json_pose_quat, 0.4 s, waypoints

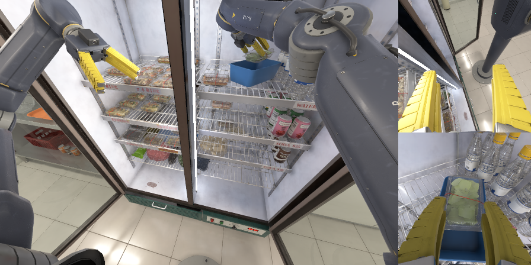R 874 -120 362, 61 -58 -54, -68 -73 0, 72. L 471 325 326, -23 -73 -64, -96 30 0, 100. Camera 103 15 475, 75 13 -65, 18 -98 0
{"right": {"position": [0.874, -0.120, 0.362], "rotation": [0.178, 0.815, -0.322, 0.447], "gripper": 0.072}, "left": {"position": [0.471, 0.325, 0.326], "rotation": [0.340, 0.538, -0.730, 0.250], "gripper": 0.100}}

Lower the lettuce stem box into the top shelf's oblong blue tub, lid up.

{"right": {"position": [0.874, -0.120, 0.317], "rotation": [0.166, 0.830, -0.329, 0.418], "gripper": 0.060}, "left": {"gripper": 0.099}}
